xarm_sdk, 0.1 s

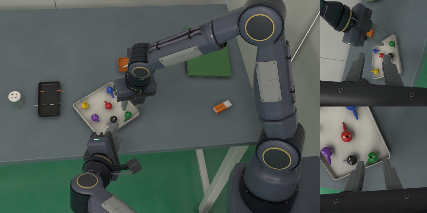R 419 -430 70, 10 -4 -99, -98 -19 -9, 30. L 475 -277 182, -32 -84 -43, -19 51 -84, 30. Camera 506 208 1091, -14 -52 -84, -99 13 9
right.set_servo_cartesian([419.3, -430.0, 70.2, -174.7, -3.4, -79.1])
right.set_gripper_position(234)
left.set_servo_cartesian([474.7, -276.9, 181.8, -117.2, -18.7, 168.3])
left.set_gripper_position(232)

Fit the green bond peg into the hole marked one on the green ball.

right.set_servo_cartesian([422.2, -432.1, 62.0, -174.2, -3.7, -75.4])
left.set_servo_cartesian([488.8, -305.1, 168.9, -107.4, -19.7, 165.6])
